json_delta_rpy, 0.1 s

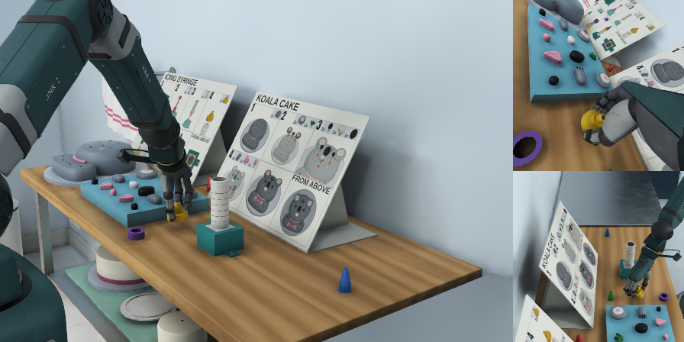R 606 382 840, 0 0 -100, 83 55 0, 38, tips 15 18 124, 22 71 125, 4 72 125. Base. Camera -116 -687 1285, 64 72 -27, 75 -66 1

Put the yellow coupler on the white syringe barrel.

{"arm": {"position": {"x": 0.2, "y": -5.5, "z": 10.4}, "rotation": {"roll": 0.0, "pitch": 0.0, "yaw": -0.3}, "grip": 0.24}}
